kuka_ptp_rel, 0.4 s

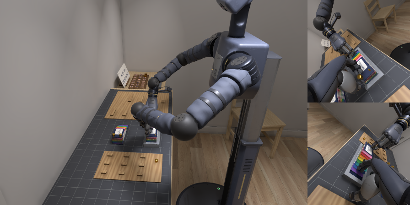R joints 46 48 -76 100 86 -46 -49, 425 -122 54, 1 2 -100, 4 100 2, 68, tips 15 5 124, 24 88 125, 7 88 126, -10 41 66, -22 39 59. L joints 60 38 -85 93 -82 54 120, 450 73 93, 0 -1 -100, 21 98 -1, 21, tips 15 -29 125, 24 -65 125, 6 -65 125, -10 -40 66, -21 -39 59. Torso joints 876. Base. Camera 390 1066 802, 3 -88 -47, -100 -3 0

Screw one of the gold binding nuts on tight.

R: GRIP(69.5)
L: GRIP(8.7)
L: SET_thumb({thumb_x 0.7, thumb_y -7.5, thumb_z -1.4})
L: SET_index({index_x -0.5, index_y 6.6, index_z -0.3})
L: SET_middle({middle_x 0.0, middle_y 5.0, middle_z 0.3})
